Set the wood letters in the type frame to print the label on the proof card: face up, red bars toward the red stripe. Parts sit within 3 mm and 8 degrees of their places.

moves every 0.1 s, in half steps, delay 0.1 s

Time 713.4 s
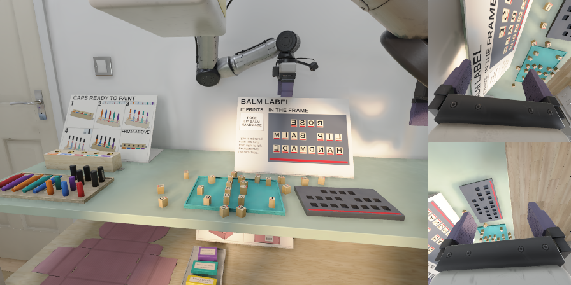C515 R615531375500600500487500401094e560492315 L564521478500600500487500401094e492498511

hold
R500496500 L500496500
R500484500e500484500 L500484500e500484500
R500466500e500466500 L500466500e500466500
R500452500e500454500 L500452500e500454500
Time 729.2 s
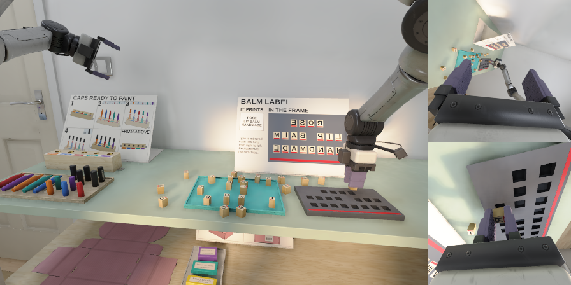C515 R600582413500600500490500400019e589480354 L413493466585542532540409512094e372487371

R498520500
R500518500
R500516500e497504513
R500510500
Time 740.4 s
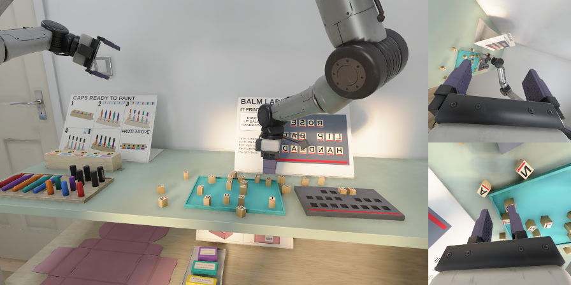C515 R537579438500600500467500406032e562500367 L413493466585542532540409512094e372487371

R389506549500512500500
R403510541500510500500
R431512530500508500500
R459512519500506500500
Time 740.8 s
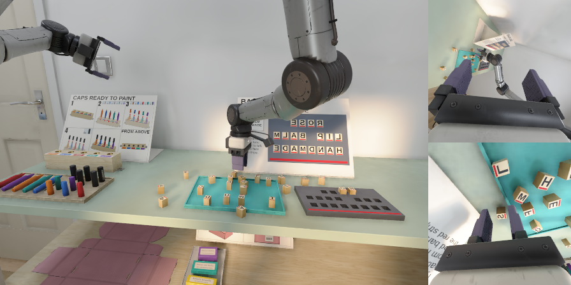C515 R517580447500600500460500408032e546505376 L413493466585542532540409512094e372487371

R484508508
R494502501
hold
hold
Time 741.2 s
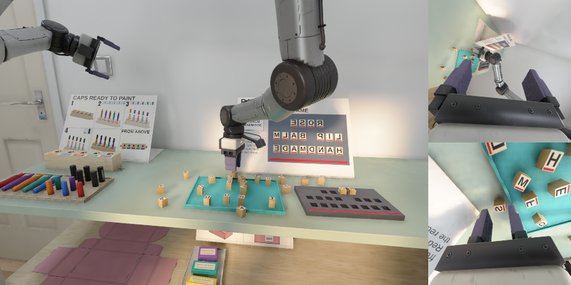C515 R515581448500600500459500409032e544506377 L413493466585542532540409512094e372487371

hold
hold
R500518500e501500506
R500532498500500502477e496500509
R500530498e494500508
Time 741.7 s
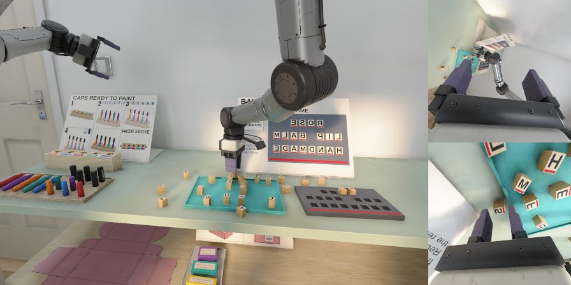C515 R515585448500600500459500409032e544506378 L413493466585542532540409512094e372487371

R500516500
hold
hold
R500500500500502500479
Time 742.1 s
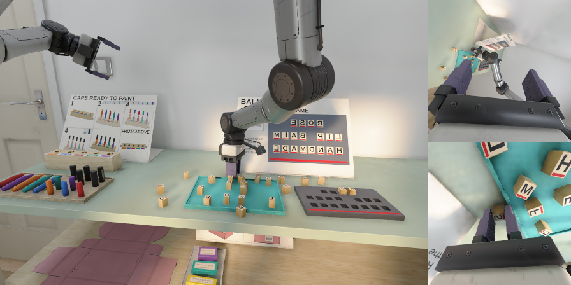C515 R515587448500600500459500409019e543506379 L413493466585542532540409512094e372487371

hold
hold
hold
R500478500
R501456498
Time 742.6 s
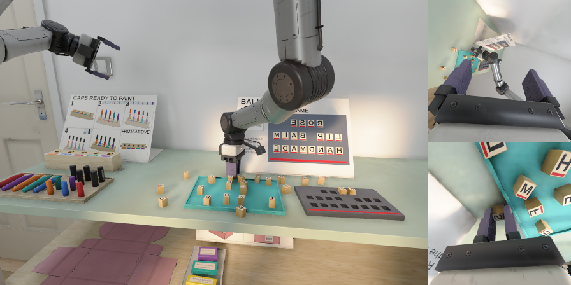C515 R515586448500600500458500409019e543506378 L413493466585542532540409512094e372487371

R513448493500498498500
R528456487500496498500
R552470476500492500500
R576482466500490500500e567480462
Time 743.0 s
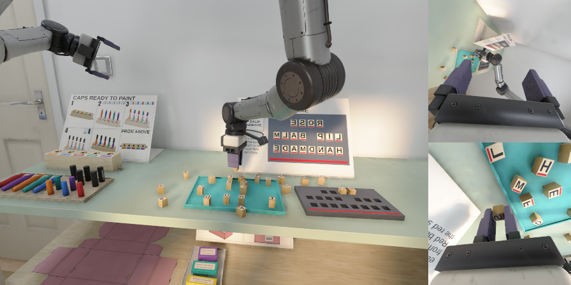C515 R519577446500600500460500408019e550505373 L413493466585542532540409512094e372487371

R598494454500488500500e580472457
R609498450500486500500e581466453
R614500446498484500500e578460451
R614500446500484500500e575456454
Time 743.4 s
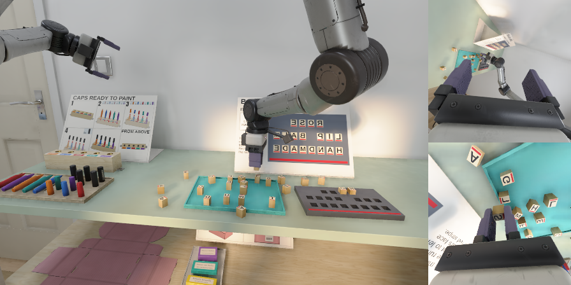C515 R539575436500600500469500405019e566498363 L413493466585542531540409512094e372487371

R615500448500484500500
R614502446500484500500
R612504447500486500500
R612506447500486500500
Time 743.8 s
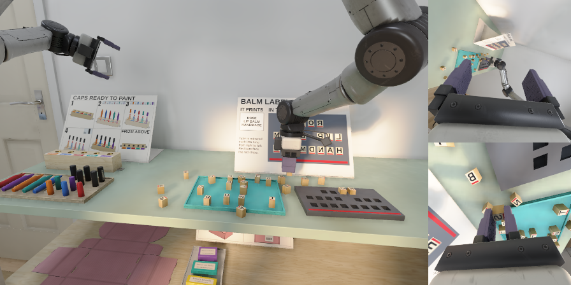C515 R563575425500600500480500402019e580488354 L413493466585542531540409512094e372487371

R604512453500486500500
R589518461500488500500e534466489
R560518470500492500500
R537512482500494500500
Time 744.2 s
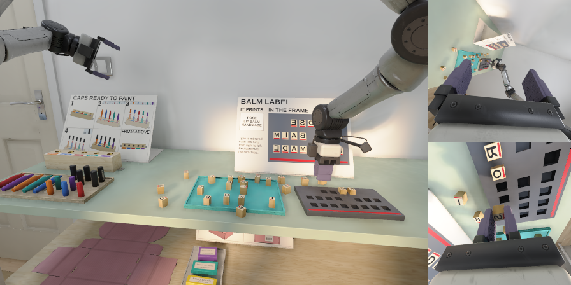C515 R583578415500600500489500401019e587481351 L413493466585542532540409512094e372487371

R516506492
hold
hold
hold
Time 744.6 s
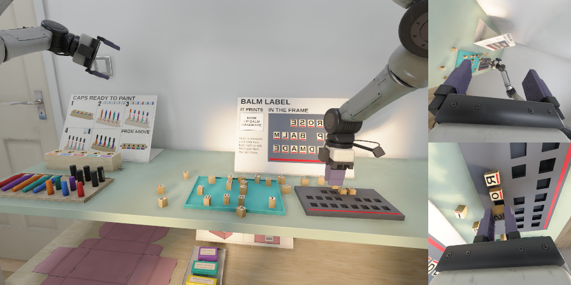C515 R586579414500600500491500400019e587480351 L413493466585542532540409512094e372487371

hold
R498510500
R498520500
R498524500
R500520500
R502518500
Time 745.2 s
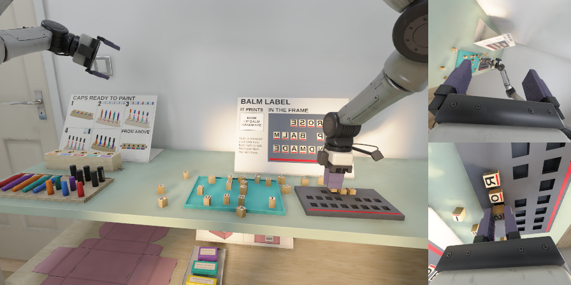C515 R586583414500600500491500400019e585483353 L413493466585542532540409512094e372487371

R500518500
hold
hold
hold
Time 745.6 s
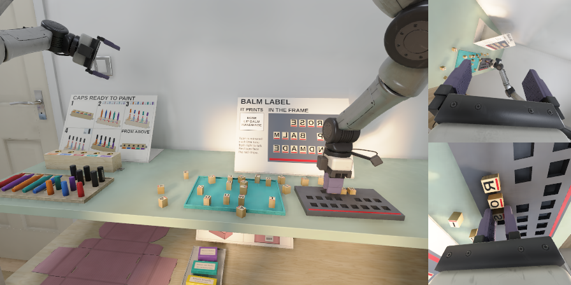C515 R586586414500600500491500400019e584484354 L413493466585542532540409512094e372487371

R500500500500500500510
hold
hold
hold
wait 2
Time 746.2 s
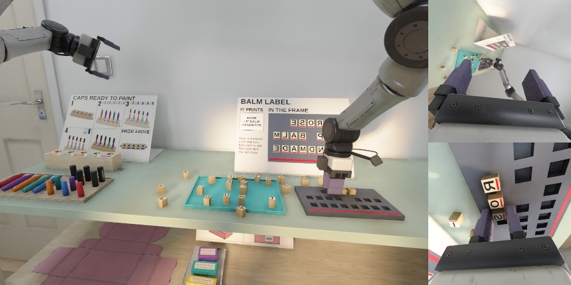C515 R586586414500600500491500400029e584484354 L413493466585542532540409512094e372487371

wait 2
R500478500
R498458499500500500503
R490460501
R472480503500502500500
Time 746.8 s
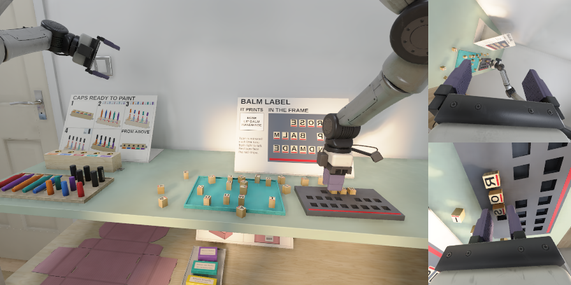C515 R586580414500600500491500400029e587481351 L413493466585542532540409512094e372487371

R442494509
R418498509500504500500
R396500512500506500500e468530502
R384500515500506500500
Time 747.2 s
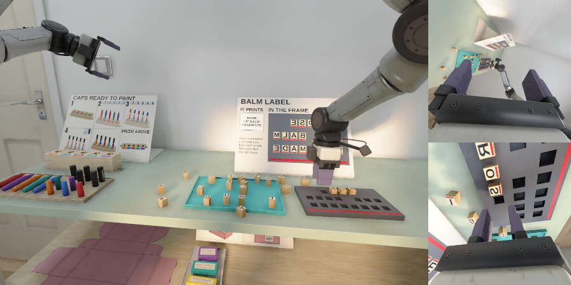C515 R573579415500600500488500401032e582485350 L413493466585542532540409512094e372487371

R378500515500506500500
R377500513500506500500
R378502515500506500500
R376502517500506500500e437542518
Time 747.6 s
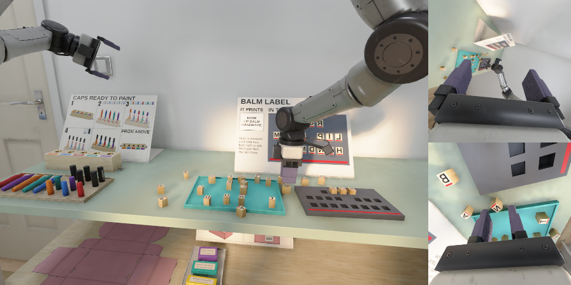C515 R547578419500600500484500401032e570494351 L413493466585542532540409512094e372487371

R376500515
R380498516500504500500
R389500512498506500500
R405502510500506500500e438526518
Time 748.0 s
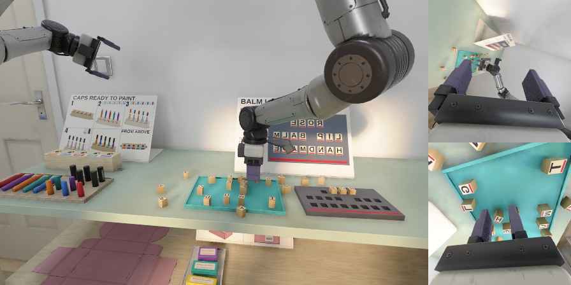C515 R522579422500600500481500402032e555502355 L413493466585542532540409512094e372487371

R434504507
R460508504
R480506501
hold
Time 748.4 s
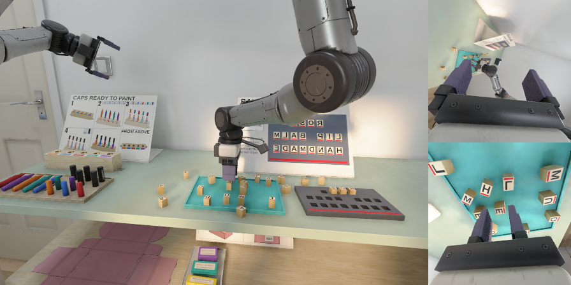C515 R510580423501600500479500402032e548505358 L413493466585542532540409512094e372487371

hold
hold
hold
R502518501
R502532501500498500477
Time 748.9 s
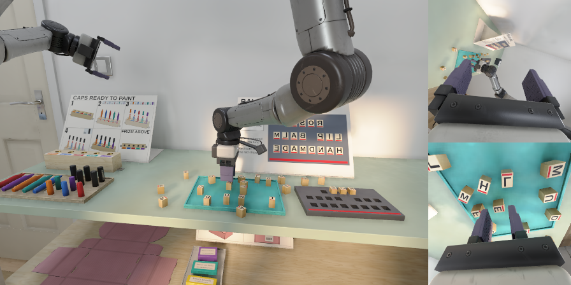C515 R509580423500600500479500402032e548505358 L413493466585542532540409512094e372487371

R500530500
R500516500
R500506500
hold
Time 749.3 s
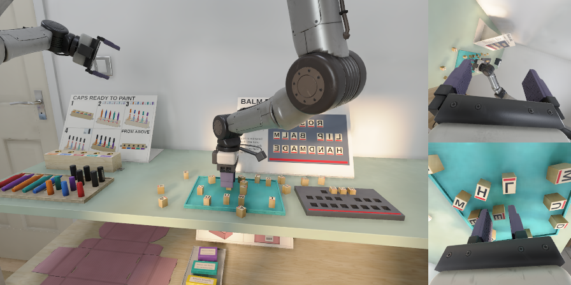C515 R509585423500600500480500402024e547505359 L413493466585542532540409512094e372487371

hold
R500500500498500500490
R500500500498500500491
hold
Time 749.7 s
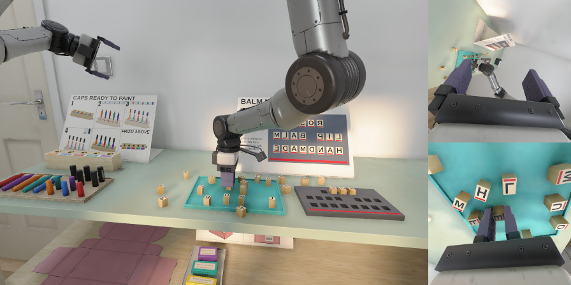C515 R509585423500600499480500402019e547505359 L413493466585542532540409512094e372487371

hold
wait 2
R500478500
R502456500
R514450498e530488486
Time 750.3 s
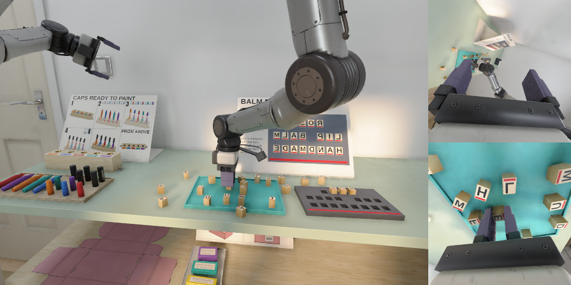C515 R509582423500600500480500402019e548505358 L413493466585542532540409512094e372487371

R532460496500498500500
R562476492500496500500
R590492487500496500500
R614500485500496500500e576464481
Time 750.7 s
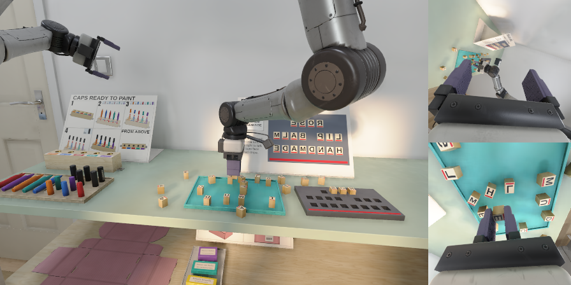C515 R518575422500600500481500402019e558501354 L413493466585542532540409512094e372487371

R628500486500494500500e584456483
R637500486500494500500e582452483
R634500484500494500500e574452483
R634502482500494500500e566452485
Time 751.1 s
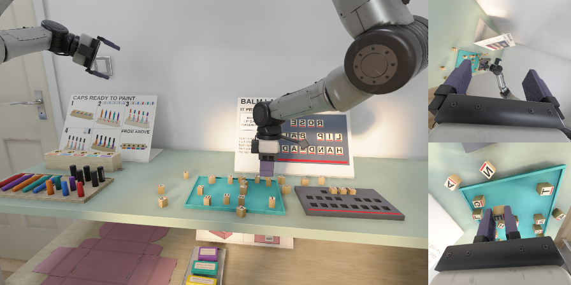C515 R545575419500600500485500401019e574491351 L413493466585542531540409512094e372487371

R634506484500494500500e560452491
R622512485500494500500
R602518488
R572518490500498500500
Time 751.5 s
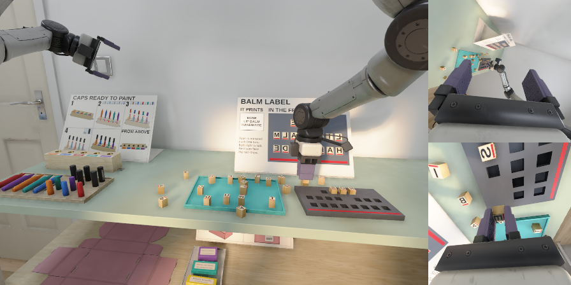C515 R571577416500600500489500401019e584483350 L413493466585542532540409512094e372487371

R546514494500498500500
R522506498
hold
hold
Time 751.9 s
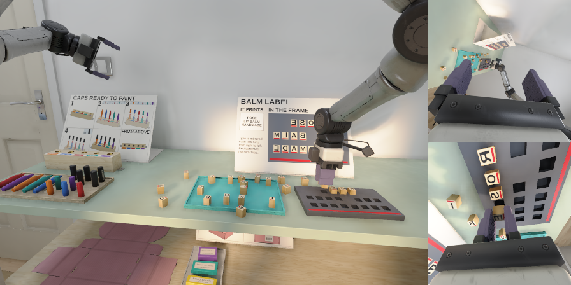C515 R580579415500600500490500400019e585482351 L413493466585542532540409512094e372487371

hold
R500510500
R500520500
R500524500
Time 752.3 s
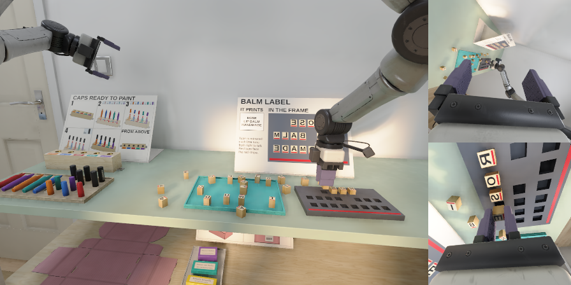C515 R580581414500600500490500400019e584483351 L413493466585542532540409512094e372487371

R500522500
R500518500
R500516500
R500510500
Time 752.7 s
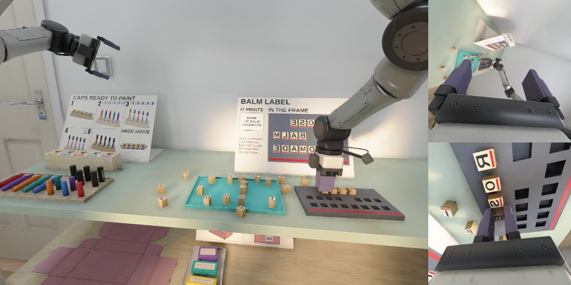C515 R580585415500600500490500400019e582486353 L413493466585542532540409512094e372487371

hold
hold
R500500500500500500510
hold
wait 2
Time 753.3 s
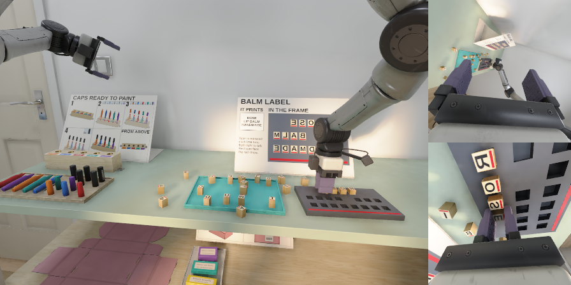C515 R580586414500600500490500400019e582486353 L413493466585542532540409512094e372487371

hold
hold
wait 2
R500478500
R498456499500498500503
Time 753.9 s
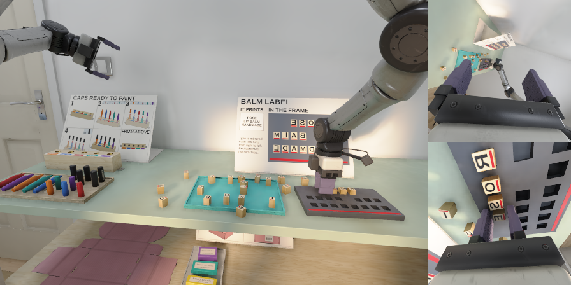C515 R580585414500600500490500400029e583485352 L413493466585542532540409512094e372487371

R491460498500492500500
R475480500500484500500
R447494503500468500500
R424498501500450500500e496506509
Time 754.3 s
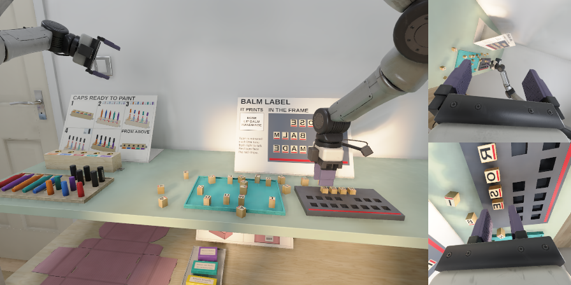C515 R576579414500600500499500400032e585483350 L413493466585542532540409512094e372487371

R403500500500438500500e491512515
R391500503500430500500e486518518
R385500502500426500500e479524522
R385500502500424500500e476524527
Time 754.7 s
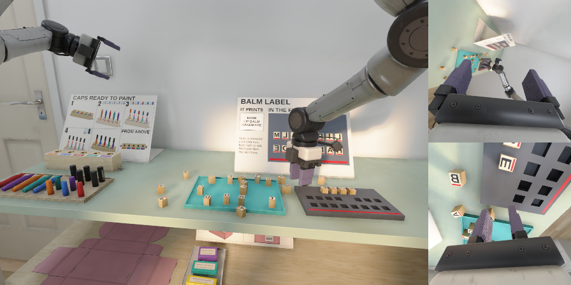C515 R556579415500600500543500410032e582486354 L413493466585542532540409512094e372487371

R386500500500426500500e473526532
R387500502500428500500
R397500501500434500500
R412502502500442500500
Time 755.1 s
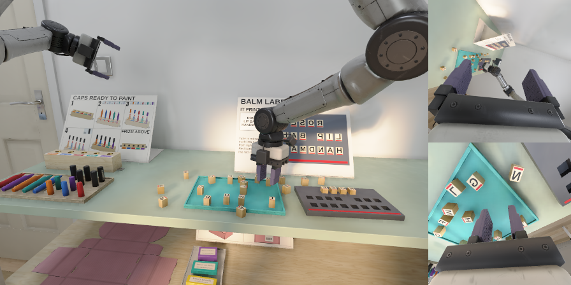C515 R533578415501600500583500444032e576492361 L413493466585542532540409512094e372487371

R440506499498458500500
R463508499498474500500
R484506500
hold
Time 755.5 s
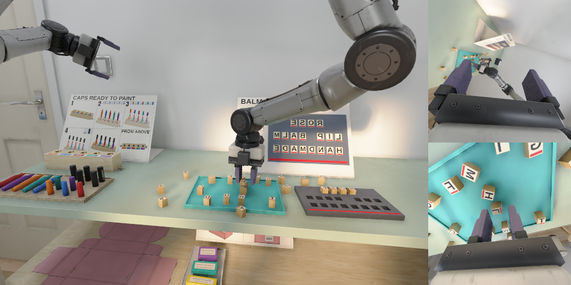C515 R521580415501600500595499469032e572495365 L413493466585542532540409512094e372487371

R500500500500500502500
hold
hold
R500516500
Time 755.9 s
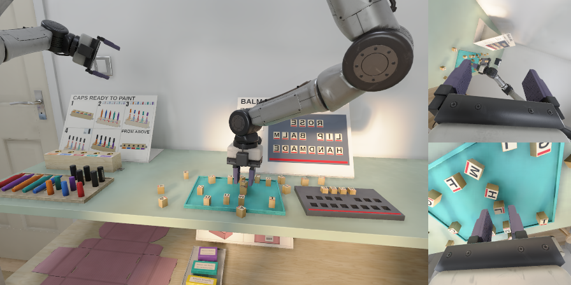C515 R521580415500600500595500469032e572495364 L413493466585542532540409512094e372487371

R500532500500500500477
R498530500
R498518500
hold
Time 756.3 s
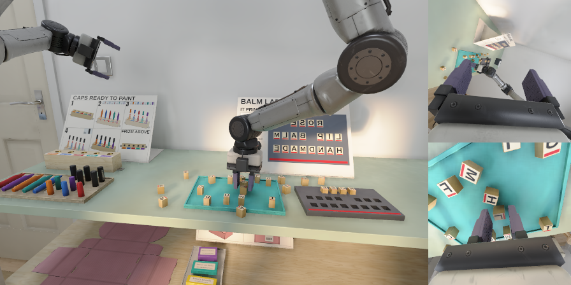C515 R520585416500600500595500469032e569496365 L413493466585542532540409512094e372487371

hold
hold
R500500502500500500490
R500500500500500500491
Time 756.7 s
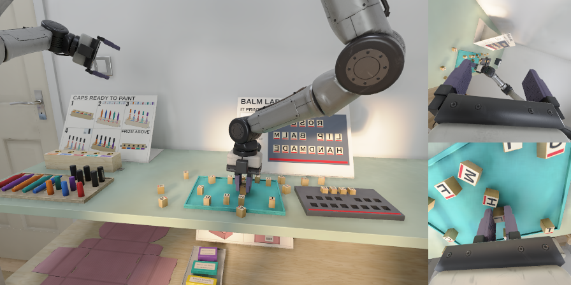C515 R521585416500600500595500469019e569496365 L413493466585542532540409512094e372487371

R500500500500500500491
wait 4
R500476500
R502454500e524486498
R514450498500506500500
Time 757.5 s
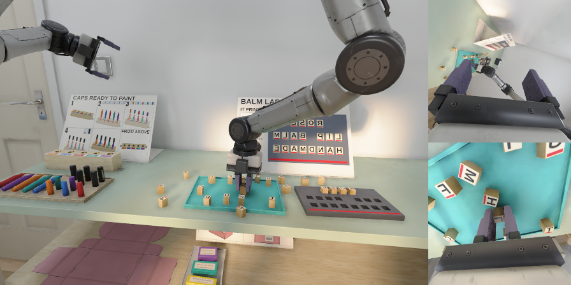C515 R520582415500600500595500469019e571495365 L413493466585542532540409512094e372487371

R530460496500512500500
R555478490500524500500
R583492487500534500500
R607500483500544500500
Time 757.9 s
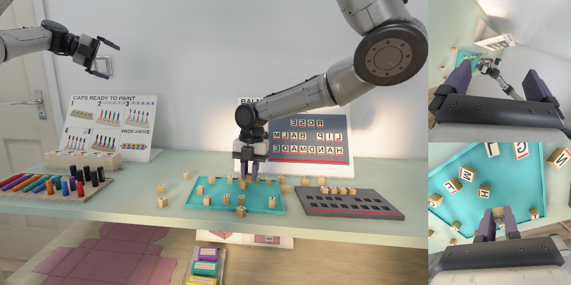C515 R529575414500600500591500458019e579490359 L413493466585542532540409512094e372487371

R622502483500550500500
R625502480500554500500e545452466
R626500482500554500500e543452473
R625500480500552498500e537456474
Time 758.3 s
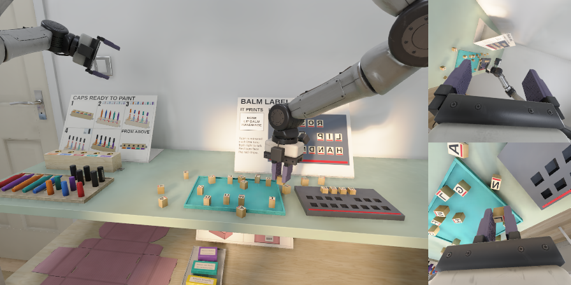C515 R554575410500600500569500428019e588480352 L413493466585542531540409512094e372486371

R625500481500552498500
R625500481500552500500
R626500482500552500500
R625502481500554500500
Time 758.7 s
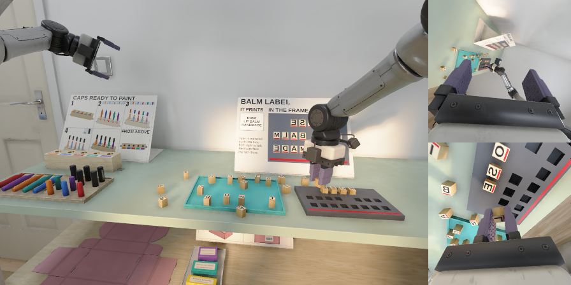C515 R580575406500600500538500407019e593473348 L413493466585542532540409512094e372487371

R623504481500552500500
R611512484500548500500
R598516487500540500500
R568518491500530498500
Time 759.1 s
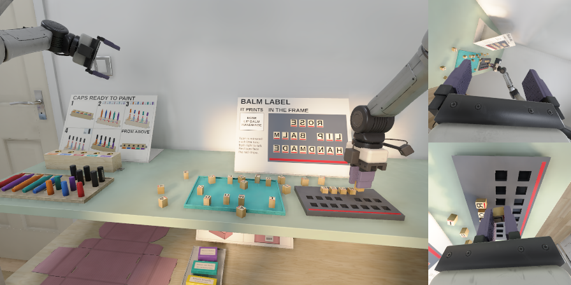C515 R604577403499600500502500400019e595471348 L413493466585542532540409512094e372487371

R542514494500518498500
R518508497
R506502499500502500500
hold
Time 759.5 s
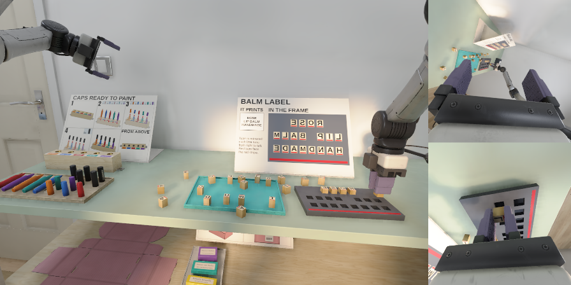C515 R612579401500600500491500400019e594472350 L413493466585542532540409512094e372487371

hold
R498510500
R498518500
R496522501502500500500
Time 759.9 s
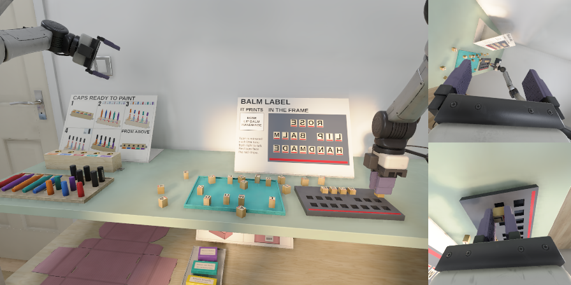C515 R612581401500600500491500400019e593474351 L413493466585542532540409512094e372487371

R498522500e495512514
R500520500
R500516500
R500510498
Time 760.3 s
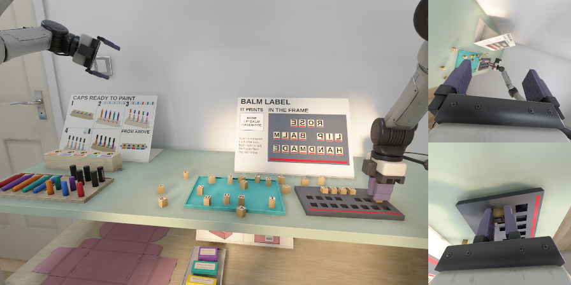C515 R612585401500600500491500400019e592476353 L413493466585542532540409512094e372487371

R500504500
hold
hold
R500500500500500500510
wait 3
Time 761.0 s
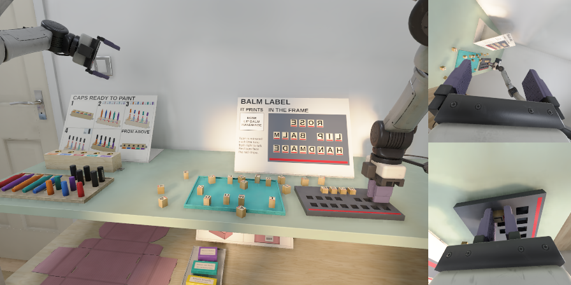C515 R612586401500600500491500400019e592477353 L413493466585542532540409512094e372487371

hold
hold
hold
hold
R500476500
